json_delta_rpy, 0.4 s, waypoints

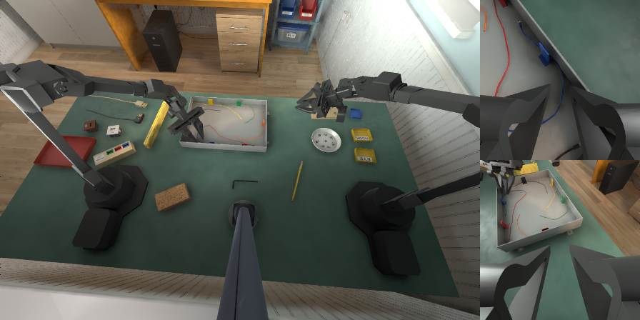R 403 -184 135, 24 69 -68, 95 -32 0, 24. L 292 202 29, -35 -42 -84, -78 62 2, 24. Camera -98 5 647, 44 3 -90, 7 -100 0

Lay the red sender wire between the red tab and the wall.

{"right": {"position": {"x": 0.1, "y": 0.1, "z": -0.9}, "rotation": {"roll": -0.3, "pitch": 0.0, "yaw": 0.0}, "grip": 0.35}, "left": {"position": {"x": 1.5, "y": -19.9, "z": 50.0}, "rotation": {"roll": -2.9, "pitch": 1.7, "yaw": 6.7}, "grip": 0.35}}
